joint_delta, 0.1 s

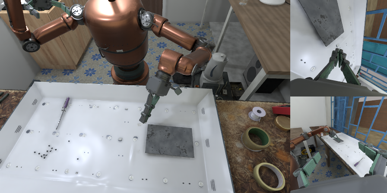R joints 67 56 18 126 -80 83 -3, 450 -113 348, 46 85 -24, 87 -38 32, 138. L joints 45 77 -7 94 -99 65 -100, 741 381 89, 71 -25 -66, 55 -39 74, 2. Torso joints 203. Camera 1048 498 682, -57 -20 -80, -26 96 -5

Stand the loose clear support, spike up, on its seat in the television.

L548509450552435523476499
